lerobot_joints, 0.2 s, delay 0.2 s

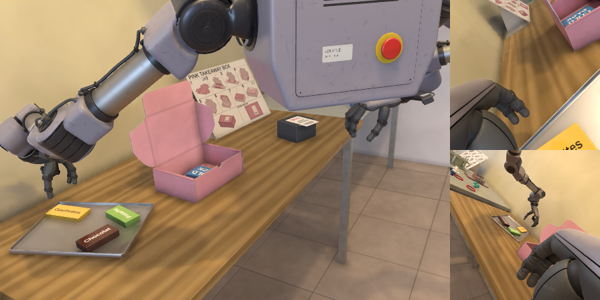R joints -32 81 135 116 -35 -69, 290 -239 982, 6 34 -94, 16 93 34, 34, tips 15 22 125, 23 71 126, 5 71 125, -13 72 122, -33 72 109. L joints 16 50 62 80 -66 -60, 471 601 877, 0 0 -100, -85 52 -1, 76, tips 15 -1 125, 25 -92 125, 5 -93 125, -11 -40 66, -27 -38 60. Torso joints 518. Base. Camera -679 341 1387, 91 -18 -37, -22 -97 -6
{"right_j1.pos": -31.6, "right_j2.pos": 80.9, "right_j3.pos": 134.7, "right_j4.pos": 115.8, "right_j5.pos": -34.6, "right_j6.pos": -69.4, "right_grip.pos": 36, "right_thumb_x.pos": 15.3, "right_thumb_y.pos": 21.8, "right_thumb_z.pos": 124.5, "right_index_x.pos": 22.7, "right_index_y.pos": 71.4, "right_index_z.pos": 125.5, "right_middle_x.pos": 5.0, "right_middle_y.pos": 71.1, "right_middle_z.pos": 124.9, "right_ring_x.pos": -13.0, "right_ring_y.pos": 71.9, "right_ring_z.pos": 121.6, "right_little_x.pos": -33.3, "right_little_y.pos": 72.0, "right_little_z.pos": 109.1, "left_j1.pos": 16.0, "left_j2.pos": 50.3, "left_j3.pos": 62.2, "left_j4.pos": 79.6, "left_j5.pos": -66.4, "left_j6.pos": -60.1, "left_grip.pos": 79, "left_thumb_x.pos": 15.2, "left_thumb_y.pos": -1.4, "left_thumb_z.pos": 124.6, "left_index_x.pos": 24.6, "left_index_y.pos": -92.3, "left_index_z.pos": 125.5, "left_middle_x.pos": 5.0, "left_middle_y.pos": -92.8, "left_middle_z.pos": 125.0, "left_ring_x.pos": -11.3, "left_ring_y.pos": -39.8, "left_ring_z.pos": 65.8, "left_little_x.pos": -27.1, "left_little_y.pos": -37.8, "left_little_z.pos": 59.6, "t1.pos": 517.9, "forward.pos": 0.0, "left.pos": 0.0, "turn_left.pos": 0.0}

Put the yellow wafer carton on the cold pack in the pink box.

{"right_j1.pos": -31.8, "right_j2.pos": 81.7, "right_j3.pos": 134.5, "right_j4.pos": 116.9, "right_j5.pos": -34.0, "right_j6.pos": -70.2, "right_grip.pos": 36, "right_thumb_x.pos": 14.8, "right_thumb_y.pos": 21.2, "right_thumb_z.pos": 124.5, "right_index_x.pos": 22.4, "right_index_y.pos": 71.8, "right_index_z.pos": 125.7, "right_middle_x.pos": 5.0, "right_middle_y.pos": 71.2, "right_middle_z.pos": 125.0, "right_ring_x.pos": -13.0, "right_ring_y.pos": 72.1, "right_ring_z.pos": 121.7, "right_little_x.pos": -33.5, "right_little_y.pos": 72.5, "right_little_z.pos": 109.8, "left_j1.pos": 17.2, "left_j2.pos": 47.7, "left_j3.pos": 58.3, "left_j4.pos": 77.7, "left_j5.pos": -65.2, "left_j6.pos": -63.2, "left_grip.pos": 79, "left_thumb_x.pos": 15.1, "left_thumb_y.pos": -1.2, "left_thumb_z.pos": 124.3, "left_index_x.pos": 24.6, "left_index_y.pos": -92.3, "left_index_z.pos": 125.1, "left_middle_x.pos": 5.0, "left_middle_y.pos": -93.0, "left_middle_z.pos": 125.0, "left_ring_x.pos": -11.5, "left_ring_y.pos": -40.6, "left_ring_z.pos": 65.4, "left_little_x.pos": -27.4, "left_little_y.pos": -37.8, "left_little_z.pos": 59.1, "t1.pos": 517.8, "forward.pos": 0.0, "left.pos": 0.1, "turn_left.pos": 0.0}
